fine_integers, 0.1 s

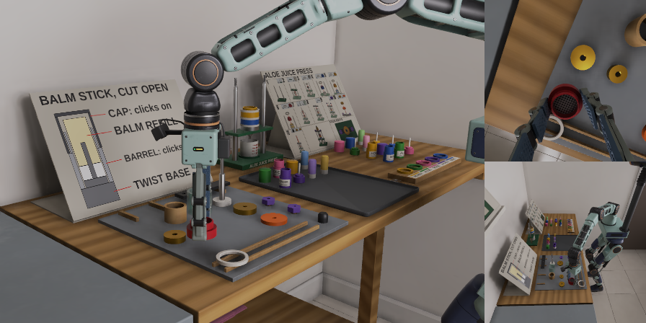R 427 548 65, 0 1 -100, 64 -77 -1, 54. Base. Camera -271 1207 441, 65 -72 -26, -74 -67 1
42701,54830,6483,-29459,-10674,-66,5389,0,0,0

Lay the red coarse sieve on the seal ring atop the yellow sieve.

42701,54830,7583,-29469,-10676,-37,4802,-2,-16,0
